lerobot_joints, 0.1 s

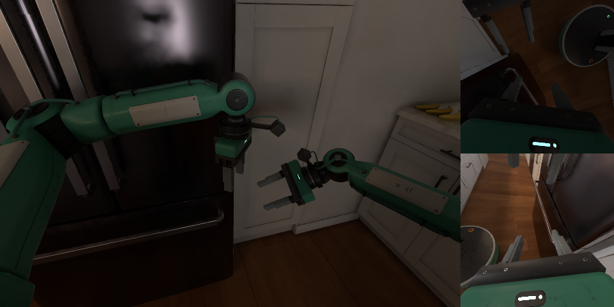R joints 81 27 -84 86 -49 54 -86, 599 65 928, -22 83 -51, 84 43 34, 62. L joints 102 37 -85 105 103 -99 155, 543 140 1016, 0 0 -100, -100 9 0, 64. Torso joints 530. Base. Head 17 32. Camera 142 27 1344, 81 25 -53, 29 -96 0
{"right_j1.pos": 80.6, "right_j2.pos": 27.0, "right_j3.pos": -83.9, "right_j4.pos": 86.0, "right_j5.pos": -48.6, "right_j6.pos": 54.3, "right_j7.pos": -86.2, "right_grip.pos": 56, "left_j1.pos": 102.4, "left_j2.pos": 37.0, "left_j3.pos": -85.1, "left_j4.pos": 105.3, "left_j5.pos": 102.8, "left_j6.pos": -99.1, "left_j7.pos": 154.6, "left_grip.pos": 58, "t1.pos": 530.4, "forward.pos": 0.0, "left.pos": 0.0, "turn_left.pos": 0.0, "pan.pos": 17.1, "tilt.pos": 31.5}

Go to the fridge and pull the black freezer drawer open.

{"right_j1.pos": 76.2, "right_j2.pos": 22.4, "right_j3.pos": -85.7, "right_j4.pos": 83.7, "right_j5.pos": -37.2, "right_j6.pos": 38.1, "right_j7.pos": -73.8, "right_grip.pos": 56, "left_j1.pos": 102.4, "left_j2.pos": 37.0, "left_j3.pos": -85.1, "left_j4.pos": 105.4, "left_j5.pos": 102.8, "left_j6.pos": -99.1, "left_j7.pos": 154.6, "left_grip.pos": 58, "t1.pos": 530.3, "forward.pos": 0.1, "left.pos": 0.1, "turn_left.pos": 0.0, "pan.pos": 17.1, "tilt.pos": 31.5}
